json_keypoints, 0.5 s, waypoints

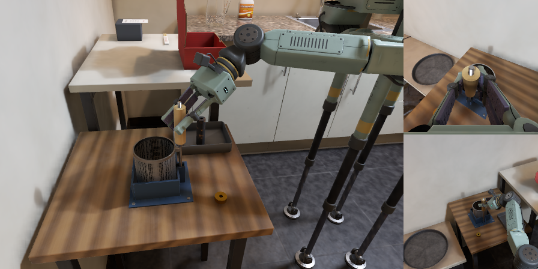R 699 432 180, 61 54 -57, 67 -74 1, 25. Base. Camera 627 925 479, 3 -83 -55, -100 -6 3
{"arm": {"points": [625.2, 366.8, 248.4, 684.0, 448.6, 179.3, 713.9, 415.3, 179.9]}, "base": [0.0, 0.0, 0.000]}

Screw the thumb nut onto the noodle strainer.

{"arm": {"points": [617.8, 360.2, 252.6, 668.3, 447.2, 180.0, 710.8, 400.1, 180.7]}, "base": [-0.2, 0.0, 0.000]}
